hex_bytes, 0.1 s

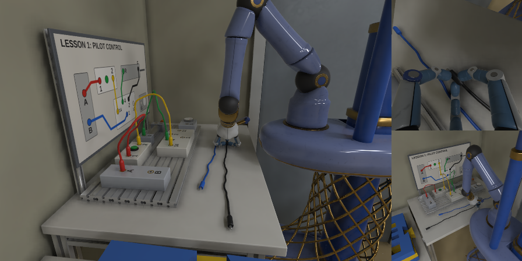R 137 374 910, 8 83 55, -12 55 -82, 15, tips 0 -20 132, 12 4 132, -14 4 132. Base. Camera 378, 0 32 95, 100 1 0

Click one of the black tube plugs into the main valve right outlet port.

7FA7E97E0800800800FFE800800800800800800800800800800800800
